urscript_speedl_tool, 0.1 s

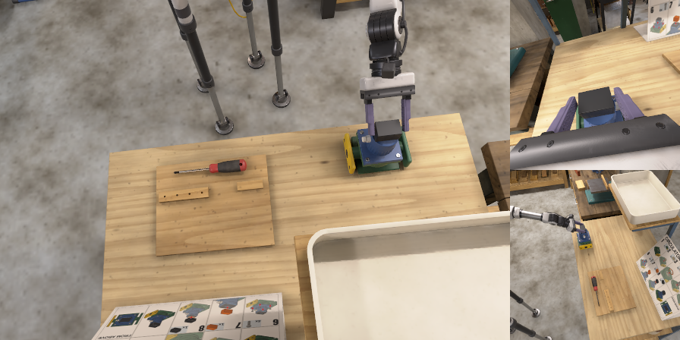R 234 838 391, 7 55 -83, -100 0 -8, 68. Base. Camera 995, -9 94 33, 100 9 0

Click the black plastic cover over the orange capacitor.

speedl(in_tool([0.030, 0.008, -0.063, 0.00, 0.00, 0.00]), a=5)
rq_move(98)
set_base([0.000, 0.000, 0.00])
